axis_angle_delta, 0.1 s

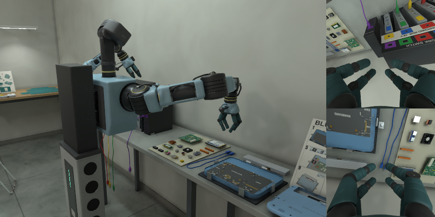R 536 -302 925, 3 2 -100, -15 99 1, 20, tips 19 -18 131, 19 18 131, -19 18 131, -19 -18 131. L 413 335 1136, 50 -18 -85, 34 94 0, 37, tips 19 26 111, 19 -26 111, -19 -19 131, -19 18 131. Base. Camera -467 -1038 1324, 60 76 -24, 78 -62 -1

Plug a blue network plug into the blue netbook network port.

right position: 3.2 1.0 -6.3; rotation: -0.23 0.87 -0.44 5.7; gripper: 2.0; thumb: 0.0 0.0 -0.1; index: 0.0 0.0 0.0; middle: 0.0 0.0 0.0; ring: 0.0 0.0 0.0
left position: 0.0 0.0 0.0; rotation: -0.91 0.16 -0.39 0.1; gripper: 3.7; thumb: 0.0 0.0 0.0; index: 0.0 0.0 0.0; middle: 0.0 0.0 0.0; ring: 0.0 0.0 0.0
base: 0.0 0.0 0.0
